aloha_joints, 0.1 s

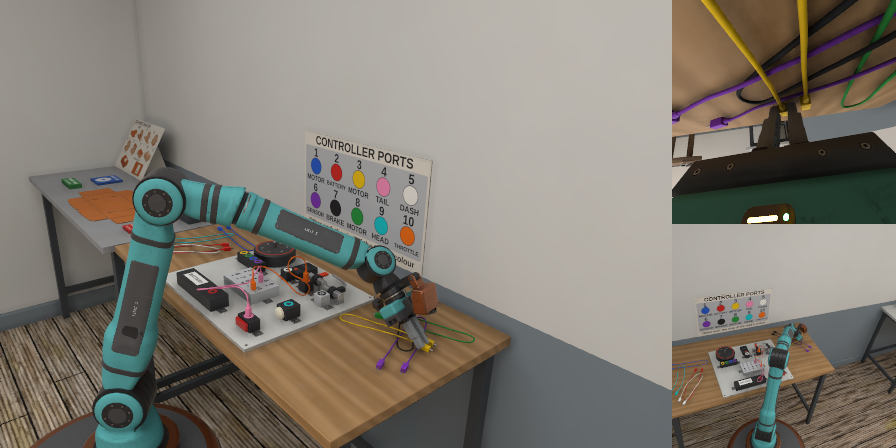R joints 45 10 104 -43 41 70, 537 -624 20, 2 -67 -74, 100 4 0, 12. Base. Camera -463 -1189 725, 72 61 -33, 66 -75 3
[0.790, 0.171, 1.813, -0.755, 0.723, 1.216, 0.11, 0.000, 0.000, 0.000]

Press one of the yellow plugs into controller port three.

[0.800, 0.154, 1.769, -0.690, 0.742, 1.107, 0.00, 0.000, 0.000, 0.000]
